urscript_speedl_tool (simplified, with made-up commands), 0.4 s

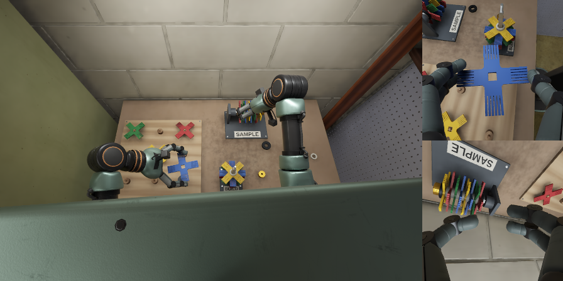R 146 624 405, -27 92 28, -87 -10 -48, 35, tips 0 -27 129, 12 26 131, -12 25 130. L -90 614 186, 67 73 14, 13 7 -99, 91, tips 0 58 146, 12 -44 147, -12 -56 146. Base. Head -4 66. Camera 809, 1 91 41, 100 -1 0

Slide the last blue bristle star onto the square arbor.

right: speedl(in_tool([0.003, -0.010, 0.000, -0.01, 0.00, 0.00]), a=5)
right: rq_move(184)
right: set_thumb([0.000, 0.000, 0.000])
right: set_index([0.000, 0.000, 0.000])
right: set_middle([0.000, 0.000, 0.000])
left: speedl(in_tool([0.007, -0.001, 0.006, 0.00, -0.01, 0.00]), a=5)
left: rq_move(102)
left: set_thumb([0.000, 0.000, 0.000])
left: set_index([0.000, 0.000, 0.000])
left: set_middle([0.000, 0.000, 0.000])
set_base([0.040, -0.244, -0.394])
set_head([0.00, 0.00])
